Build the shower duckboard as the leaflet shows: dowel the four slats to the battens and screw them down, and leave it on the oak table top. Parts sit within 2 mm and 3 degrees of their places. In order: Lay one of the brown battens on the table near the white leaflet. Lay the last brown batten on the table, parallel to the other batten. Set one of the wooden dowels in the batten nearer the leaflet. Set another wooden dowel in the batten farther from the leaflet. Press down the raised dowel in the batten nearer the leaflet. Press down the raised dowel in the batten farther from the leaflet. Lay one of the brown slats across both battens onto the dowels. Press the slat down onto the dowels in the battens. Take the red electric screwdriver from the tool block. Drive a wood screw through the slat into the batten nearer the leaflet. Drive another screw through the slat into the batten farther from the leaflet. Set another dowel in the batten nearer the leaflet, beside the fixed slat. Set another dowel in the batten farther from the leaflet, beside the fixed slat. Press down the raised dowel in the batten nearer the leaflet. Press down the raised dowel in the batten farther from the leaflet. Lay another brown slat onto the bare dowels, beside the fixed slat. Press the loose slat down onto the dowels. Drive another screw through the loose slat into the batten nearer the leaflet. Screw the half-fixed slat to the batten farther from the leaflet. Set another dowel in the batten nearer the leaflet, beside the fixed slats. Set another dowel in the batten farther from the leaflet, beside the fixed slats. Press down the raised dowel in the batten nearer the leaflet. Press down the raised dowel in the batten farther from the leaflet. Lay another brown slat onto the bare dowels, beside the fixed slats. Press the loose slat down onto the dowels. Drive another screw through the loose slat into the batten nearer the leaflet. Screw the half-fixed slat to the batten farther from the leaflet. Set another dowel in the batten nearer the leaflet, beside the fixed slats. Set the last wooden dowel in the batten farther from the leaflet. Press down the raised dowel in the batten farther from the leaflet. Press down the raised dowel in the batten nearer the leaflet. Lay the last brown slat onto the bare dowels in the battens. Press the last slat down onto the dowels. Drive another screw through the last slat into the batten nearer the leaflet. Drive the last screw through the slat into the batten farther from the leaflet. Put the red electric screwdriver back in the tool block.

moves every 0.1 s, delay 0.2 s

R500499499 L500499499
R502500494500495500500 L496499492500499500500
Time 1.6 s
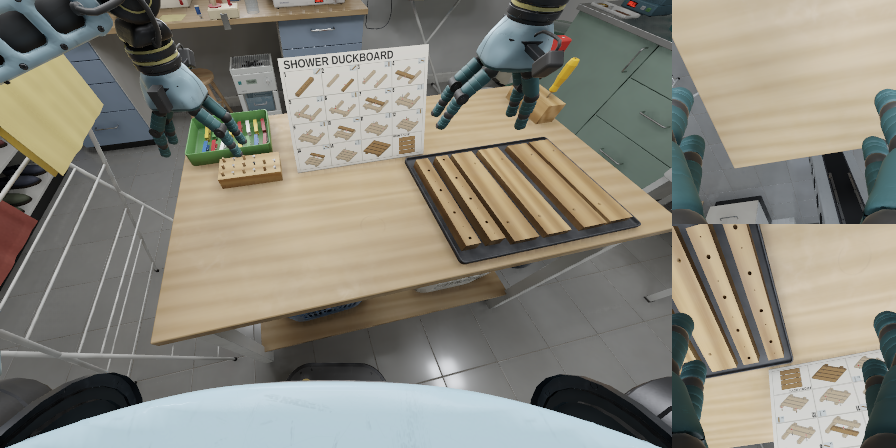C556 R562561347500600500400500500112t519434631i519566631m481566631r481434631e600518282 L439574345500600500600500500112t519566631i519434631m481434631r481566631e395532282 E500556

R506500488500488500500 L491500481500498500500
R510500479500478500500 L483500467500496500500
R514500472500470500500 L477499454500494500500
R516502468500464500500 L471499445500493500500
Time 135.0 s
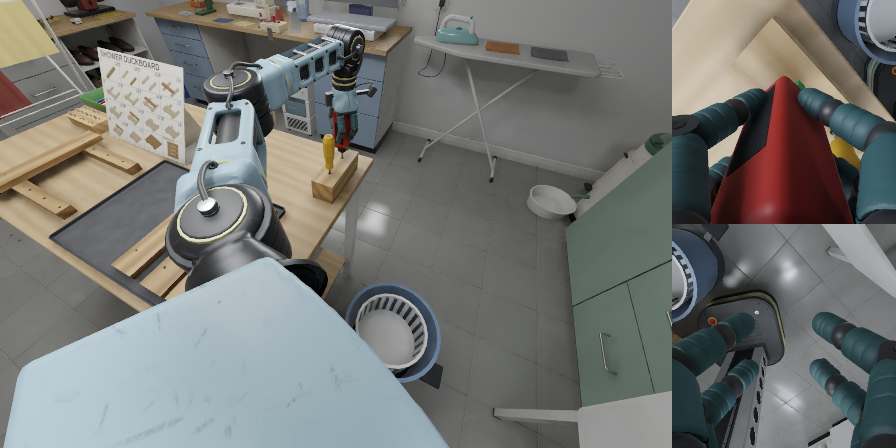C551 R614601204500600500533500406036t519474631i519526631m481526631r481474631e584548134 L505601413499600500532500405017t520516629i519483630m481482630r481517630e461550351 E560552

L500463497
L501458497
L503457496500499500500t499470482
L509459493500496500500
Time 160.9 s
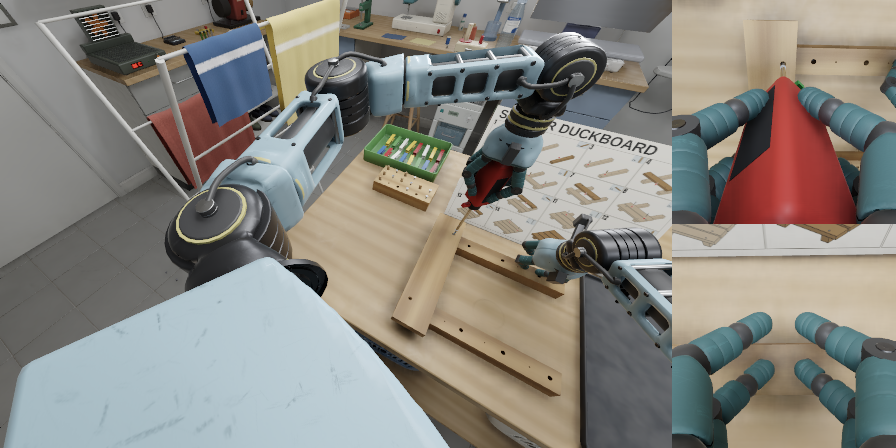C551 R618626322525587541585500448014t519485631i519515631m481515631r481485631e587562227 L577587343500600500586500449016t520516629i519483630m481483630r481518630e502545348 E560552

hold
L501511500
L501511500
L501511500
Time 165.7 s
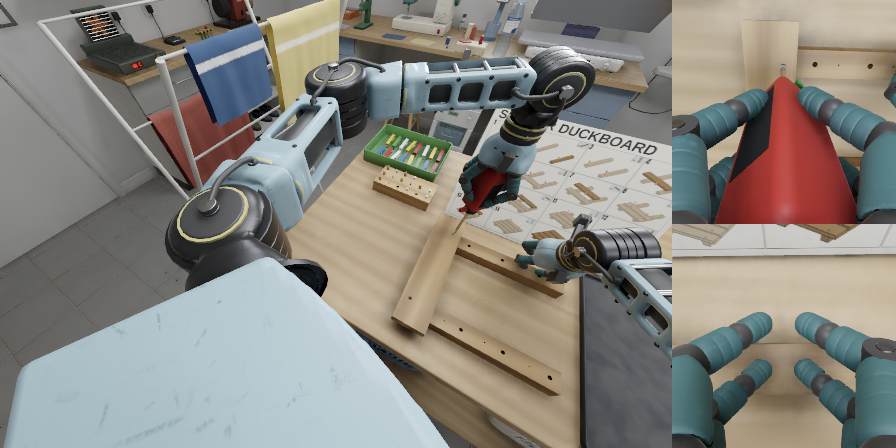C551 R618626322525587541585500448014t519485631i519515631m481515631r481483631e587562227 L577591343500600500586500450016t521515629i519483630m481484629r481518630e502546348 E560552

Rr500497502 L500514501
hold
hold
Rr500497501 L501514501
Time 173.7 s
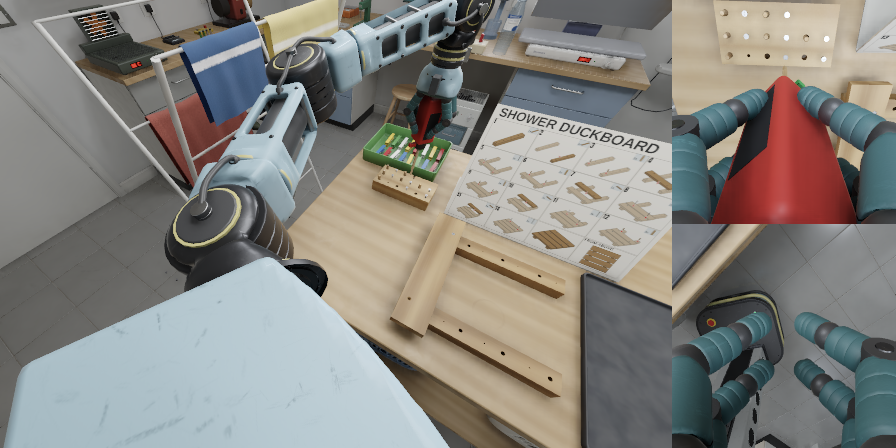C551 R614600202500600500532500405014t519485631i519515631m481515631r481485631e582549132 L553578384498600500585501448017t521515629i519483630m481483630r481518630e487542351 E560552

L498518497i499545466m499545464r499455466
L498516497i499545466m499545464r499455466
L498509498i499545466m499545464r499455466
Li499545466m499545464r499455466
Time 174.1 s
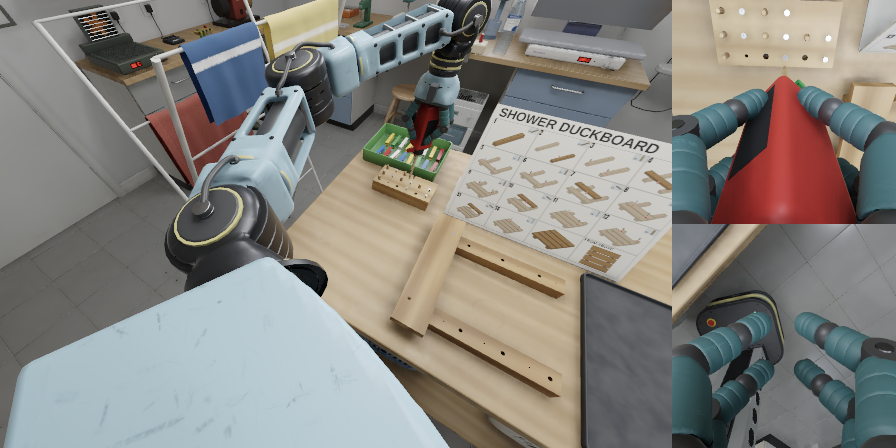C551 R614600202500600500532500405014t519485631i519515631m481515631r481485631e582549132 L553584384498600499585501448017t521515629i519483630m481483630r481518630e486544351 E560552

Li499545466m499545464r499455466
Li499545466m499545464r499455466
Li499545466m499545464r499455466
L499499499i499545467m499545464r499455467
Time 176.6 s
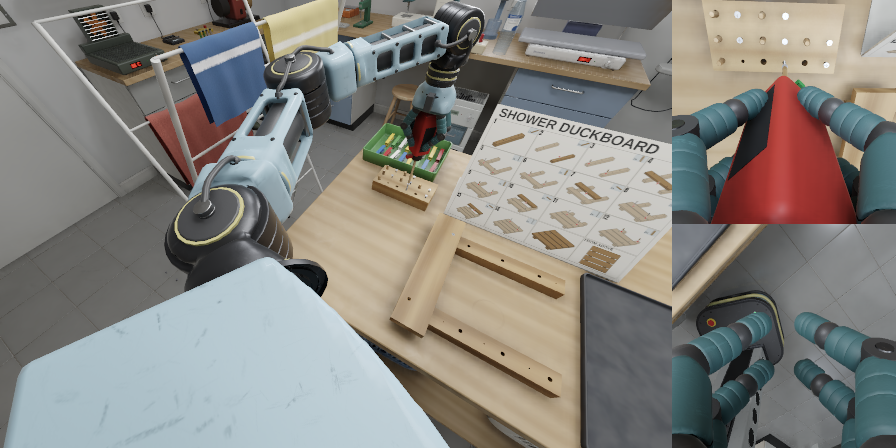C551 R614601202500600500532500405014t519485631i519515631m481515631r481485631e582549132 L553586384499600499585500448017t521515629i519483630m481483630r481518630e485545351 E560552

L500483499i498545466m498545463r498455467
L500489499i498545466m498545463r498455467
L499493499i498545466m498545463r498455467
Li498545466m498545463r498455467
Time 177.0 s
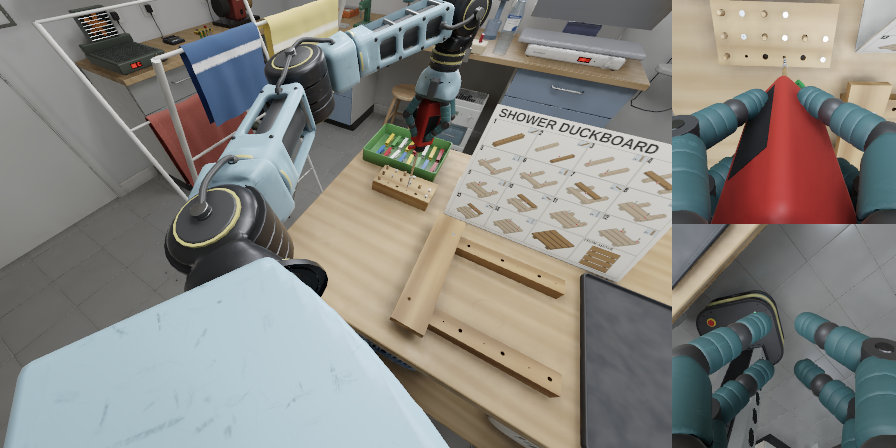C551 R614601202500600500532500405014t519485631i519515631m481515631r481485631e582549132 L553580384499600499585500448017t521515629i519483630m481483630r481518630e486542351 E560552

Li498545466m498545463r498455467
Li498545466m498545463r498455467
R498499501 L498498496i498545466m498545463r498455467
R494499512501495499500 L497495484i498545466m498545463r498455467
R489499527502489498500 L494490469i498545466m498545463r498455467
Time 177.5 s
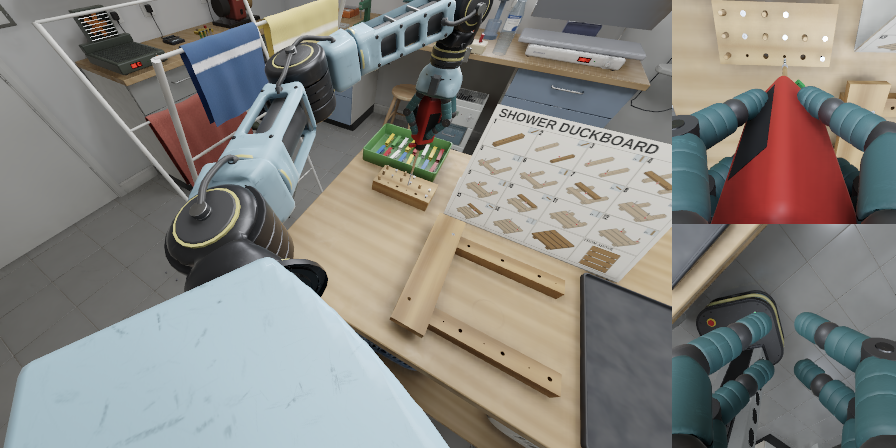C551 R614601202500600500532500405014t519485631i519515631m481515631r481485631e582549132 L553579385499600499585500448017t521515629i519483630m481483630r481518630e487542351 E560552

R483500544504482497500e521491524 L491485451i498545466m498545463r498455467
R478500556505477496500 L488482438i498545466m498545463r498455467
R474499564506474495500 L487484429i498545466m498545463r498455467
R473499567507473495500 L486487425i498545466m498545463r498455467
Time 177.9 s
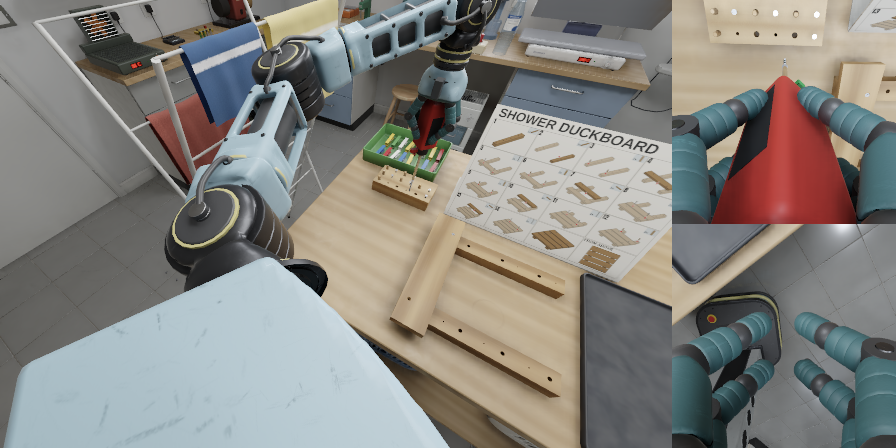C551 R609601216503600504549502413014t519485631i519515631m481515631r481485631e588547139 L551575370500600500585500448017t521515629i519483630m481483630r481518630e480542352 E560552

R473499569508473495500 L486492423i498545466m498545463r498455467
R473501569508472495500e523492553 L486495423499500501500i498545466m498545463r498455467
R474506568508472495500 L486499422i498545467m498545463r498455467
R474514566508471495500 L486501422i498545467m498545463r498455467
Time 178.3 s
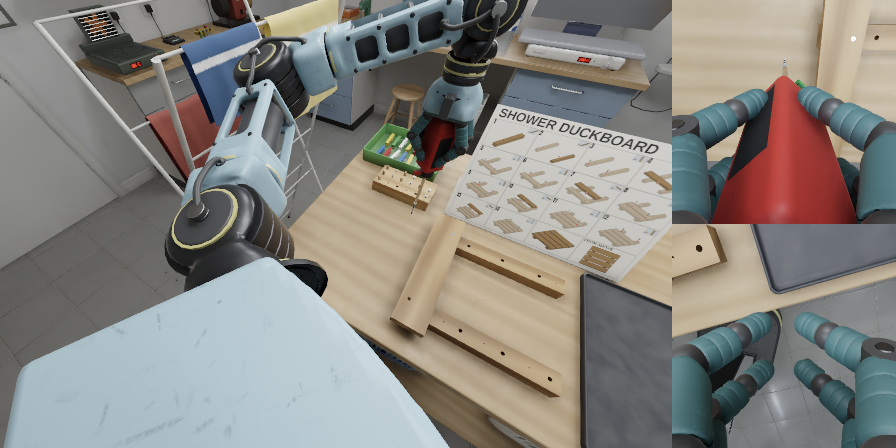C551 R600601240507599512575503433014t519485631i519515631m481515631r481485631e598544157 L547572344500600501585500448017t521515629i519483630m481483630r481518630e475542352 E560552

R476525562508472495500 L486505423i498545467m498545463r498455467e511493499
R478534556507473495500 L486508425i498545466m498545462r498455467e516491498
R481536547507476495500 L488509433i498545466m498545462r498455467
R484533539506479496500 L489509442i498545466m498545462r498455467
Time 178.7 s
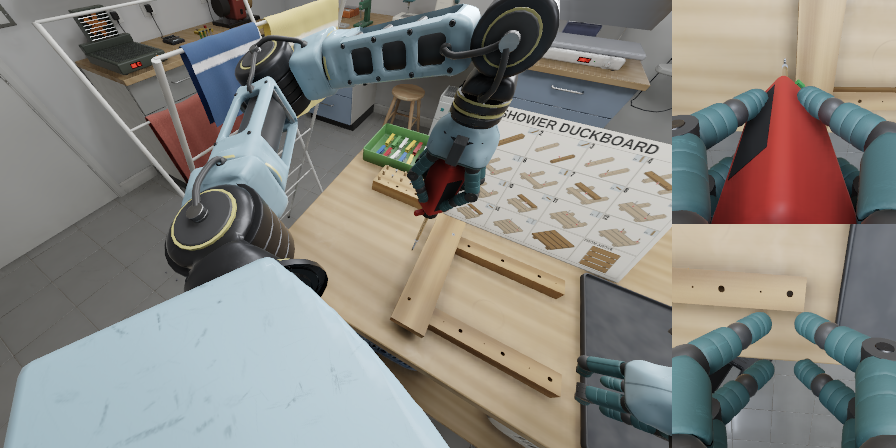C551 R593607260506598521591503459014t519485631i519515631m481515631r481485631e602544171 L543573321500600501585501448017t521515629i519483630m481483630r481518630e477541352 E560552

R488524529505484497500 L492506456i498545466m498545462r498455467
R492517520504489498500 L494504469i498545466m498545462r498455467
R496509510 L496502482i498545466m498545462r498455467
Li498545466m498545462r498455467
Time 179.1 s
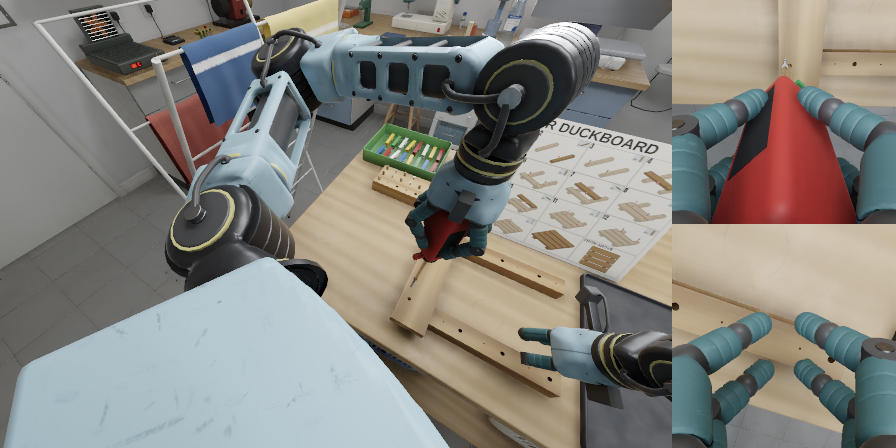C551 R587618275504596528599500483014t519485631i519515631m481515631r481485631e603551187 L539577301499600500585501448017t521515629i519483630m481483630r481518630e484538351 E560552

Li498545466m498545462r498455467
Li498545466m498545462r498455467
Li498545466m498545462r498455467
R499501499 Li498545466m498545462r498455467
R499507499 Li498545466m498545462r498455467
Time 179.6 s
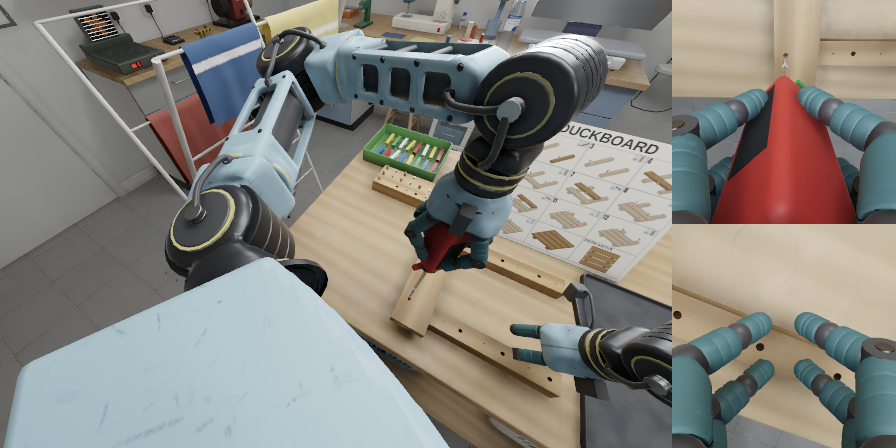C551 R587619276504596529599500485014t519485631i519515631m481515631r481485631e603552187 L539577299499600499585501448017t521515629i519483630m481483630r481518630e485538350 E560552

R499513498 Li498545466m498545462r498455467
R499516498 Li498545466m498545462r498455467
R499515498 Li498545466m498545462r498455467
R499513499 Li498545466m498545462r498455467
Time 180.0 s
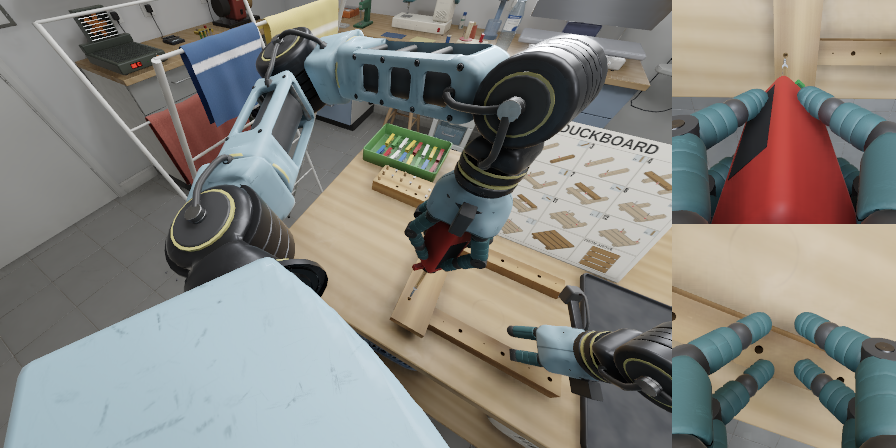C551 R587623276504596529599500485014t519485631i519515631m481515631r481485631e603553187 L539577299499600499585501448017t521515629i519483630m481483630r481518630e485538350 E560552

R499510499 Li498545466m498545462r498455467
R499508500 Li498545466m498545462r498455467
R499507499 Li498545466m498545462r498455467
Li498545466m498545462r498455467
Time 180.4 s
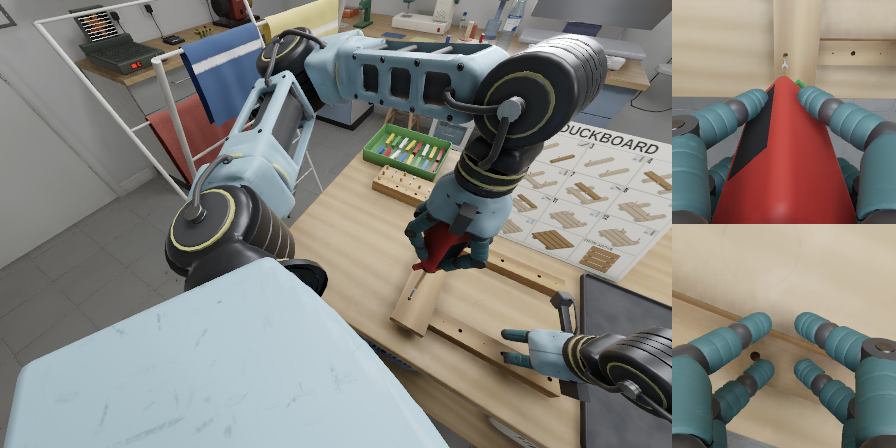C551 R587627276504596529599500485014t519485631i519515631m481515631r481485631e603555188 L539577299499600499585501448017t521515629i519483630m481483630r481518630e485538351 E560552

Li498545466m498545462r498455467
Rm500500501 Li498545466m498545462r498455467
Rr500499501 Li498545466m498545462r498455467
R499506499 Li498545466m498545462r498455467
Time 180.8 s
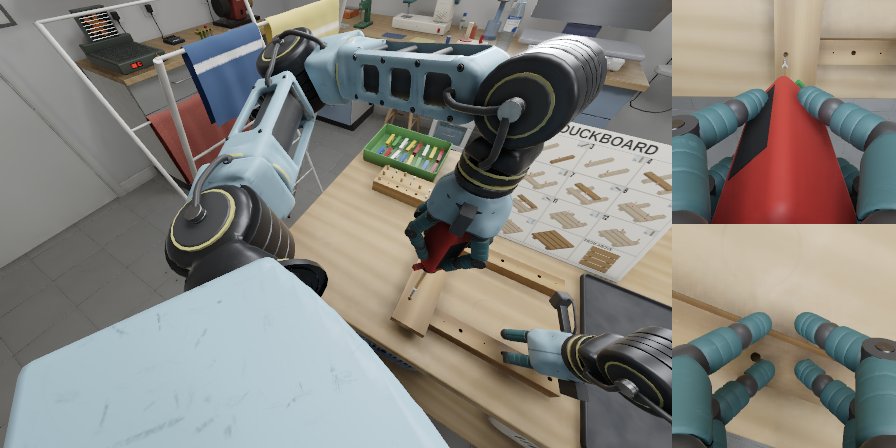C551 R587627276505596529599500485014t519485631i519515631m481515630r481485630e603555188 L539577299499600499585500448017t521515629i519483630m481483630r481518630e486538351 E560552

Li498545466m498545462r498455467
L500499499i498545466m498545462r498455467
Rr500499502 L501504500i498545466m498545462r498455467
Rm500500502 L502509500i498545466m498545462r498455467
L502508500i498545466m498545462r498455467
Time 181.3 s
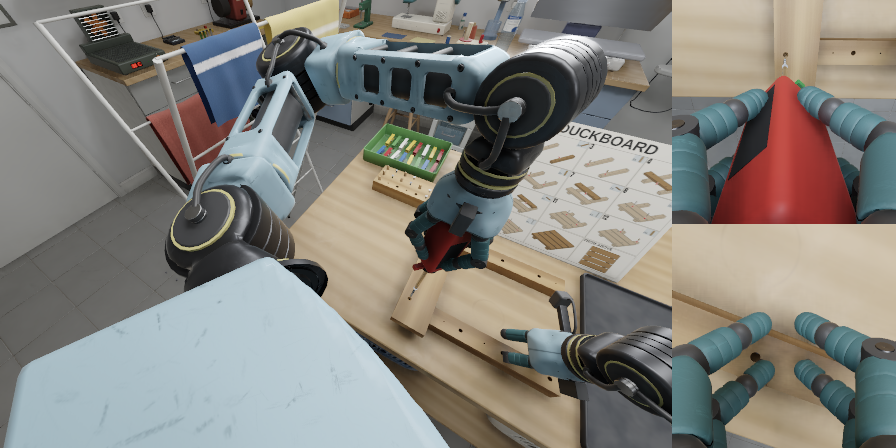C551 R587627276505596529599500485014t519485631i519515631m481515630r481485630e603555189 L539577299499600499585500448017t521515629i519483630m481483630r481518630e486538351 E560552

Li498545466m498545462r498455467
Li498545466m498545462r498455467
Rr500498501 Li498545466m498545462r498455467
Li498545467m498545462r498455468
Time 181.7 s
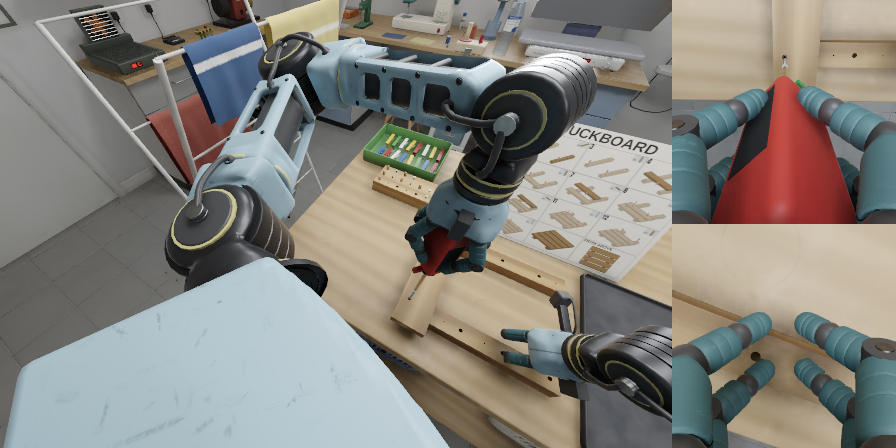C551 R587626276505596529599500485014t519485631i519515631m481515631r481485631e603555189 L540580299499600499585501448017t521515629i519483630m481483630r481518630e486539351 E560552

Li498545467m498545462r498455468
Li498545467m498545462r498455468
Rr500498501 L501499500i498545466m498545462r498455467
Li498545467m498545462r498455468
L501499500i498545467m498545462r498455468
Li498545467m498545462r498455468
Li498545466m498545461r498455467
Rr500497501 Li498545466m498545461r497455467
Li498545466m498545461r497455467
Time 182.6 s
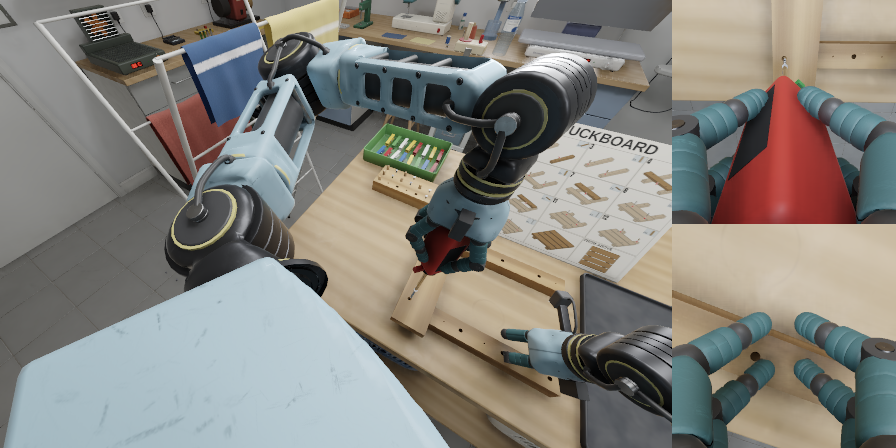C551 R587627276505596529599500485014t519485631i519515631m481515631r481485631e603555189 L540580300499600499585501448017t521515629i519483630m481484630r481518630e486539351 E560552

Rm500501500 Li498545467m498545462r497455468
Li498545467m498545462r497455468
L499500500i498545466m498545461r497455467
L499502499i498545466m498545461r497455467
L499504499i498545466m498545461r497455467
Rm500500501 L500506499i497545466m498545461r497455467
L500505499i497545466m498545461r497455467
Rr500496502 Li497545466m498545461r497455467
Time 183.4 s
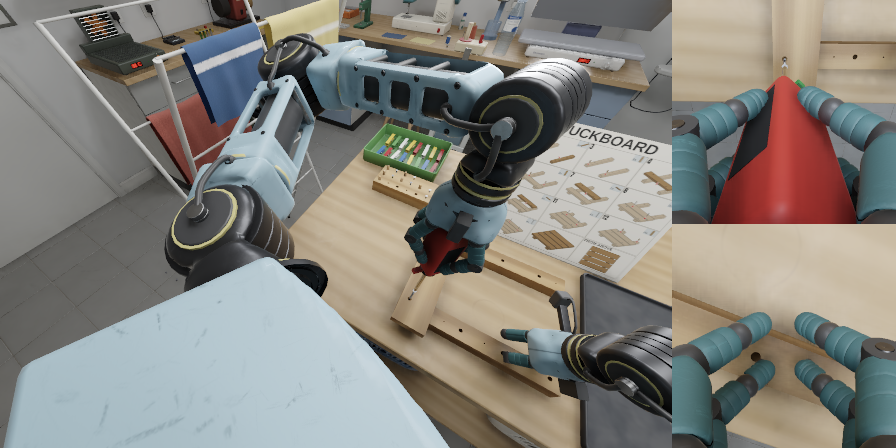C551 R587627276504596529599500485014t519485631i519515631m481515631r481486631e603555189 L540581300499600499585500448017t521515629i519483630m481484630r481518630e486540351 E560552

Li497545466m498545461r497455467
Lt499470482i497545466m498545461r497455467
Li497545466m498545461r497455467
Li497545466m498545461r497455467
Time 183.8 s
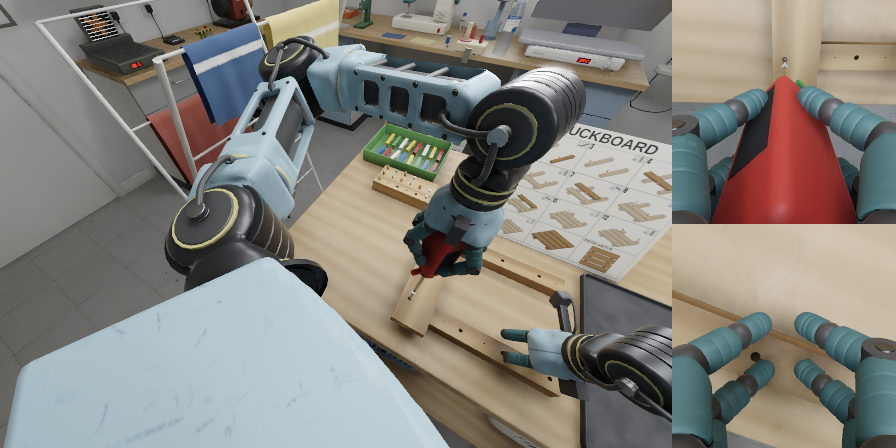C551 R587627276504596529599500485014t519485631i519515631m481515631r481485631e603555189 L540583300499600499585501448017t521515629i519483630m481484630r481518630e486540351 E560552

Rr500496502 L500501500i497545467m498545462r497455468
L500506500i497545467m498545462r497455468
Rm500500502 L500510499i497545467m498545462r497455468
L500511499i497545467m498545462r497455468
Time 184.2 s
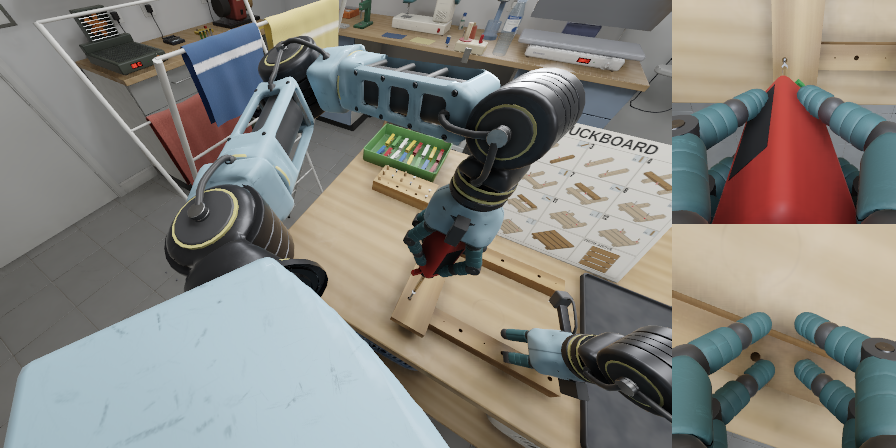C551 R587627276504596529599500485014t519485631i519515631m481515631r481485631e603555189 L540583300499600499585501448016t522515629i519483630m481484629r481518630e486541351 E560552

L500509499i497545467m498545462r497455468
Rm500501501r500496502 L500507500i497545466m498544461r497455467
L500506500i497545467m498544462r497455468
L500509500i497545467m498544462r497455468
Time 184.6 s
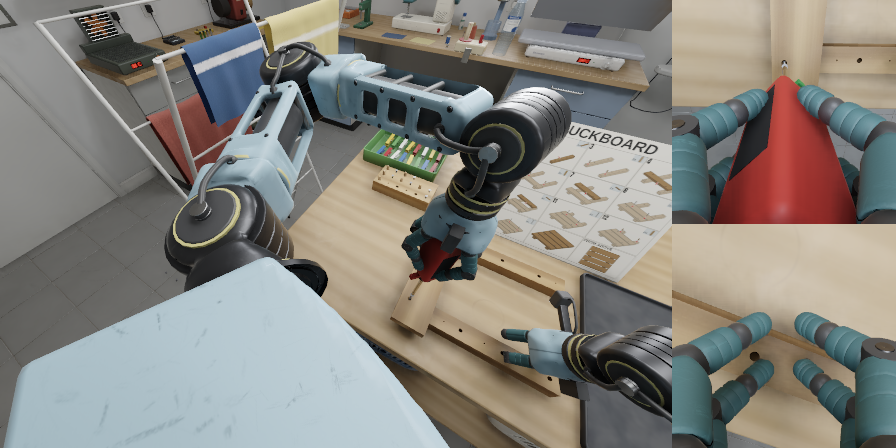C551 R587627276505596529599500485014t519485631i519515631m481514631r481485631e603555189 L540587300499600499585501448016t522515629i519483630m481484629r481518630e486542352 E560552

L500510500i498544467m498544462r497455468
Rm500501501 L500511500t496470482i500545466m500543467r500454465
L500511500
L500512500
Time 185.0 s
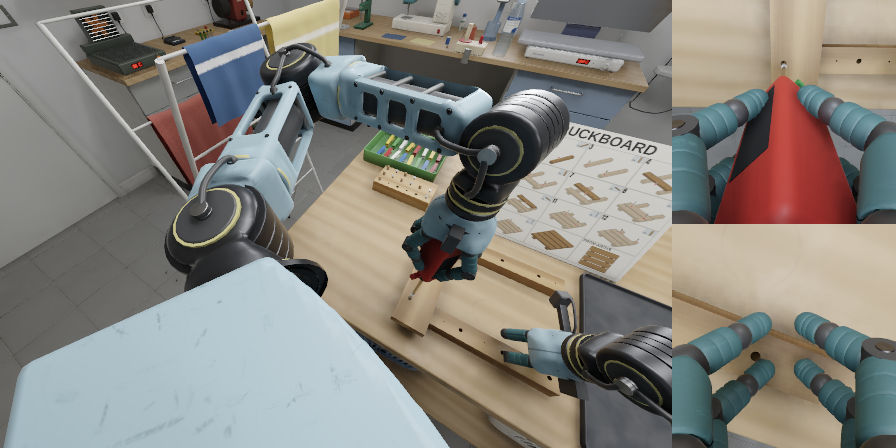C551 R588627277505596529599500485014t519485631i519515631m481515631r481485631e604555189 L541587300500600500586500448016t521515629i519483629m481484629r481518630e486542352 E560552

Rr500495502 L500512501499501501500
hold
L500512501
hold
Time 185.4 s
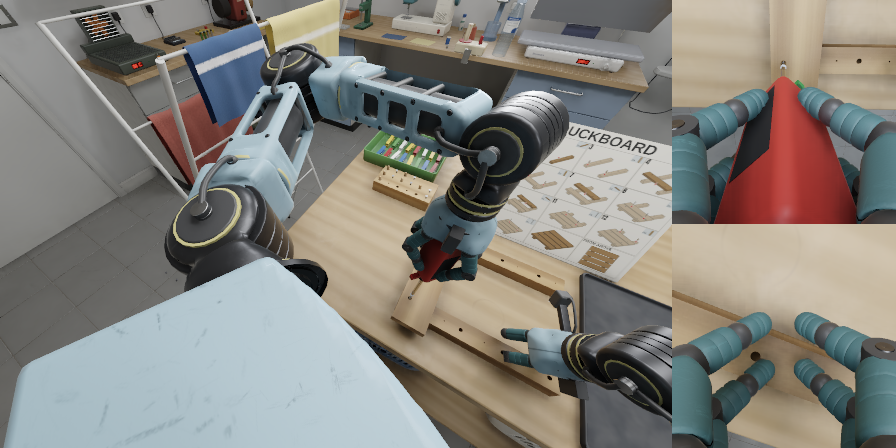C551 R588627277505596529599500485014t519485631i519515631m481515631r481485631e604555189 L541587300499600499585500448016t520516629i519483629m481484629r481518630e486543352 E560552

L500512500
Rm500502500
L499512500
hold
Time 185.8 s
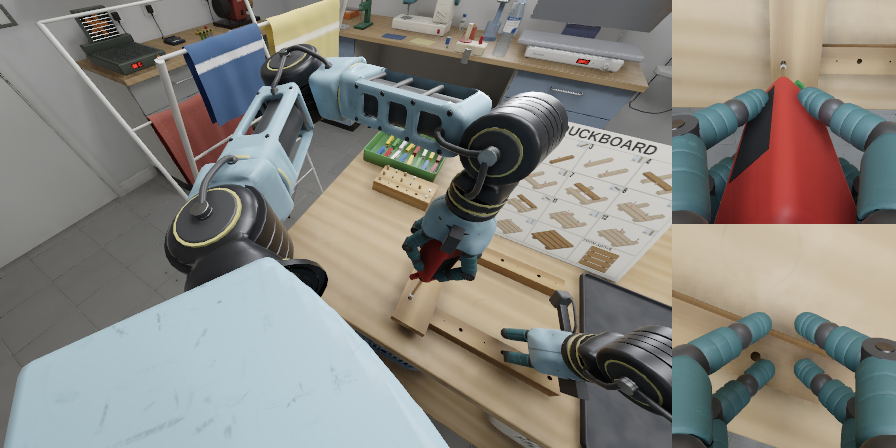C551 R588627277505596529599500485014t519485631i519515631m481515631r481485631e604555189 L541588300499600499585500448016t520516629i519483629m481484629r481518630e486543352 E560552

Rr500494502 L500512500
Rr500493502 L500512500
Rm500500501
L500512500
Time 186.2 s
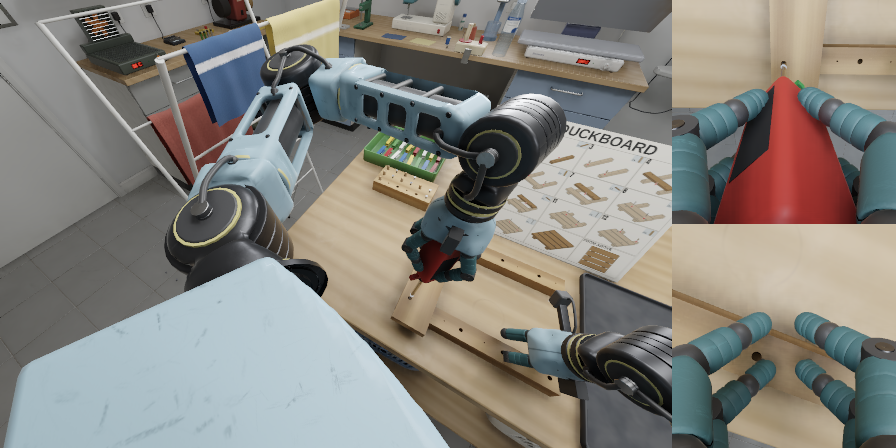C551 R588627277504596529599500485014t519485631i519515631m481516631r481486631e604556189 L541588300499600499586500448016t520516629i519483629m481484629r481518630e486543352 E560552

Rr500493502
Rr500493502 L499512500
L499512500
Rr500493502
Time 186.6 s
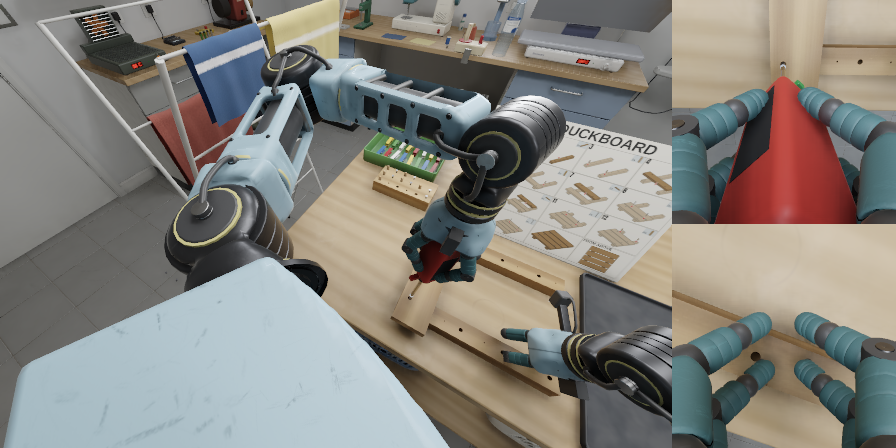C551 R588627277505596529599500485014t519485631i519515631m481515631r481485631e604556189 L541588300499600499586500448016t520516629i519483629m481484629r481518630e486543352 E560552

L500512500
hold
L500512500
L499512500
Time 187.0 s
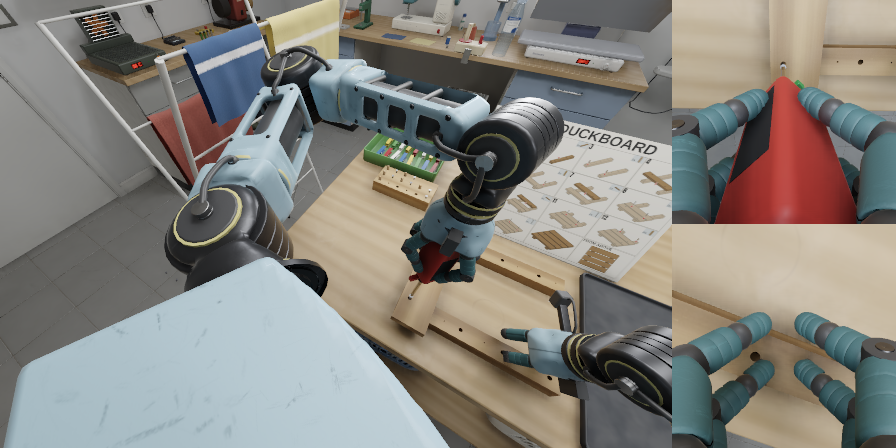C551 R588627277505596529599500485014t519485631i519515631m481515631r481485631e604556189 L541589300499600499586500448016t520516629i519483629m481484629r481518630e486543352 E560552

L499512500
hold
Rr500493503 L499512501
Rm500502502
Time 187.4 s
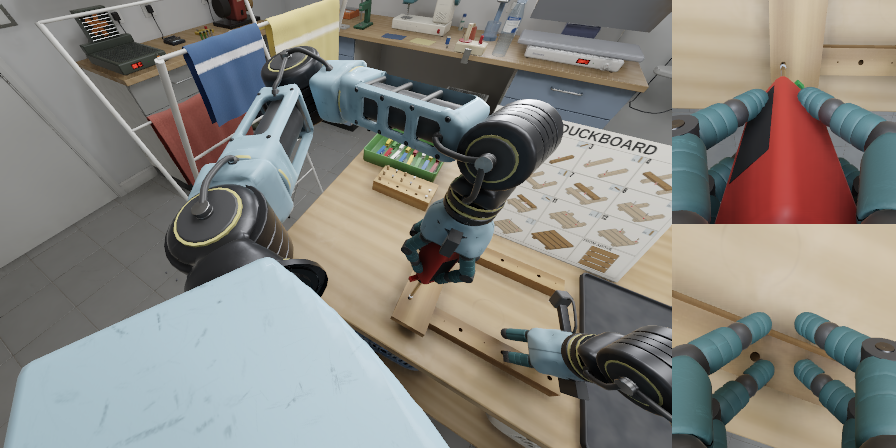C551 R588627277505596529599500485014t519485631i519515631m481515631r481485631e604556189 L541589300499600499586500448016t520516629i519483629m481484629r481518630e486543352 E560552

L499512500
L500512500
L500512500
hold
